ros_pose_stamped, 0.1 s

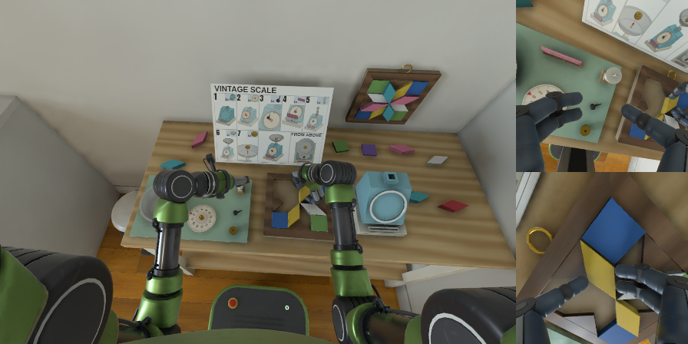R 497 -133 834, 0 0 -100, -71 -71 -1, 33, tips 0 -26 129, 12 24 131, -12 24 131. L 442 124 941, 37 -10 -92, 25 -95 20, 48, tips 0 33 130, 12 -32 131, -12 -32 131. Base. Camera 100 5 1621, 51 4 -86, 7 -100 0
right_pose: {position: {x: 0.4967, y: -0.1325, z: 0.8343}, orientation: {x: -0.924, y: 0.382, z: -0.001, w: 0.003}}
right_gripper: {position: 0.0329}
right_thumb: {thumb_x: 0.0000, thumb_y: -0.0255, thumb_z: 0.1295}
right_index: {index_x: 0.0115, index_y: 0.0245, index_z: 0.1305}
right_middle: {middle_x: -0.0115, middle_y: 0.0245, middle_z: 0.1306}
left_pose: {position: {x: 0.4423, y: 0.1237, z: 0.9414}, orientation: {x: 0.971, y: 0.141, z: 0.179, w: 0.078}}
left_gripper: {position: 0.0481}
left_thumb: {thumb_x: 0.0000, thumb_y: 0.0330, thumb_z: 0.1297}
left_index: {index_x: 0.0115, index_y: -0.0322, index_z: 0.1305}
left_middle: {middle_x: -0.0115, middle_y: -0.0322, middle_z: 0.1306}
base: {forward: 0.0000, left: 0.0000, turn_left: 0.000}

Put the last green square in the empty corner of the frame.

right_pose: {position: {x: 0.5000, y: -0.1352, z: 0.8487}, orientation: {x: -0.922, y: 0.386, z: -0.007, w: 0.011}}
right_gripper: {position: 0.0378}
right_thumb: {thumb_x: 0.0000, thumb_y: -0.0295, thumb_z: 0.1294}
right_index: {index_x: 0.0115, index_y: 0.0285, index_z: 0.1305}
right_middle: {middle_x: -0.0115, middle_y: 0.0285, middle_z: 0.1305}
left_pose: {position: {x: 0.4424, y: 0.1236, z: 0.9414}, orientation: {x: 0.971, y: 0.141, z: 0.179, w: 0.078}}
left_gripper: {position: 0.0484}
left_index: {index_x: 0.0115, index_y: -0.0319, index_z: 0.1306}
left_middle: {middle_x: -0.0115, middle_y: -0.0319, middle_z: 0.1306}
base: {forward: 0.0000, left: 0.0001, turn_left: 0.000}
